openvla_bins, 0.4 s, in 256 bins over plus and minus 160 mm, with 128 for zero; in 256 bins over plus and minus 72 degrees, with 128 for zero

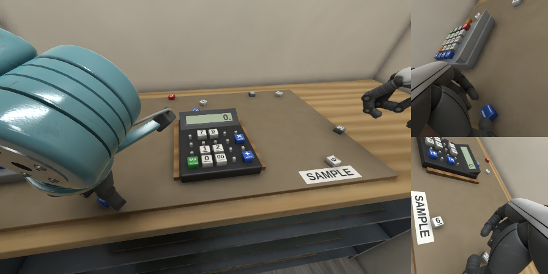R 350 -26 307, 0 77 64, -74 -43 51, 21, tips 16 22 106, 17 72 108, 6 44 74. L -174 100 272, 0 76 65, 91 27 -32, 20, tips 16 -22 107, 17 -71 108, 7 -44 74. Base. Head 0 40. Camera 1142, 0 -77 -64

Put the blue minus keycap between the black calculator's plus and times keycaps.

128 128 128 128 128 128 55 128 128 128 128 128 128 128 128 128 128 135 134 128 129 129 30 128 127 128 128 132 128 128 128 128 128 128 128 128 128
